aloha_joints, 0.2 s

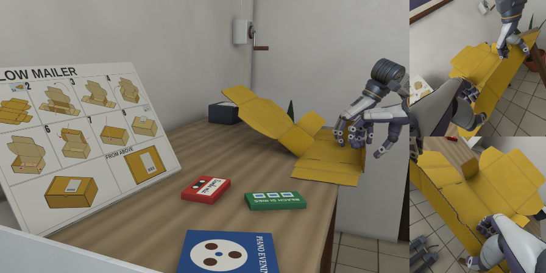R joints 49 33 -60 114 39 -88 48, 501 -79 802, -14 -4 -99, 95 29 -14, 61, tips 15 9 125, 20 87 125, 4 83 125, -12 79 122, -28 80 109. L joints 34 64 -54 136 27 -51 47, 465 159 845, 27 -15 -95, -84 45 -31, 32, tips 15 -23 124, 21 -71 125, 4 -70 126, -12 -71 121, -28 -73 109. Torso joints 611. Base. Camera 483 1091 1079, 40 -89 -24, -91 -41 0
[0.597, 1.122, -0.936, 2.368, 0.469, -0.887, 0.817, 0.34, 0.015, -0.023, 0.124, 0.021, -0.071, 0.125, 0.004, -0.070, 0.126, -0.012, -0.071, 0.121, -0.028, -0.073, 0.109, 0.860, 0.576, -1.049, 1.993, 0.674, -1.531, 0.842, 0.64, 0.015, 0.009, 0.125, 0.020, 0.087, 0.125, 0.004, 0.083, 0.125, -0.012, 0.079, 0.122, -0.028, 0.080, 0.109, 0.611, 0.000, 0.000, 0.000]

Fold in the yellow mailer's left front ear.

[0.679, 1.070, -0.974, 2.274, 0.595, -0.829, 0.673, 0.33, 0.015, -0.024, 0.124, 0.021, -0.070, 0.125, 0.004, -0.070, 0.125, -0.012, -0.071, 0.122, -0.028, -0.073, 0.109, 0.857, 0.571, -1.056, 1.972, 0.691, -1.537, 0.831, 0.62, 0.015, 0.009, 0.125, 0.021, 0.084, 0.125, 0.004, 0.084, 0.125, -0.012, 0.079, 0.122, -0.028, 0.081, 0.109, 0.611, 0.000, 0.000, 0.000]
